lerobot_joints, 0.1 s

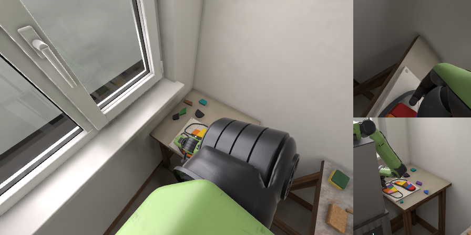R joints -27 23 101 -46 8, 288 -336 40, -15 -30 -94, 99 1 -16, 18, tips 15 24 124, 15 70 126, 7 44 73, -10 40 65. Torso joints 904. Base. Head -49 56. Camera 97 -54 848, 37 -43 -82, -75 -66 0
{"j1.pos": -27.4, "j2.pos": 23.2, "j3.pos": 100.7, "j4.pos": -46.3, "j5.pos": 7.9, "grip.pos": 19, "thumb_x.pos": 14.6, "thumb_y.pos": 23.7, "thumb_z.pos": 124.3, "index_x.pos": 15.5, "index_y.pos": 69.9, "index_z.pos": 125.7, "middle_x.pos": 6.6, "middle_y.pos": 43.6, "middle_z.pos": 72.6, "ring_x.pos": -10.0, "ring_y.pos": 40.3, "ring_z.pos": 65.1, "t1.pos": 904.3, "forward.pos": 0.0, "left.pos": 0.0, "turn_left.pos": 0.0, "pan.pos": -48.7, "tilt.pos": 55.5}

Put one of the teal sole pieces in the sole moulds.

{"j1.pos": -28.0, "j2.pos": 23.9, "j3.pos": 102.3, "j4.pos": -47.5, "j5.pos": 9.0, "grip.pos": 19, "thumb_x.pos": 14.8, "thumb_y.pos": 23.4, "thumb_z.pos": 124.4, "index_x.pos": 15.4, "index_y.pos": 69.8, "index_z.pos": 125.7, "middle_x.pos": 6.6, "middle_y.pos": 43.7, "middle_z.pos": 73.6, "ring_x.pos": -10.0, "ring_y.pos": 40.4, "ring_z.pos": 65.1, "t1.pos": 904.4, "forward.pos": 0.0, "left.pos": 0.0, "turn_left.pos": 0.0, "pan.pos": -48.7, "tilt.pos": 55.5}
